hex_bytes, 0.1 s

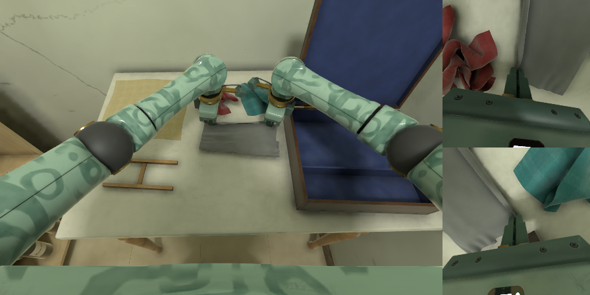R 160 545 438, 0 99 13, 35 -12 93, 2. L -31 545 443, 0 100 9, -14 9 -99, 2. Base. Head 0 58. Camera 566, 0 85 53, 100 0 0

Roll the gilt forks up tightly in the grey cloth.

800800800800800800CC5800800800800800800CBF800800800800800
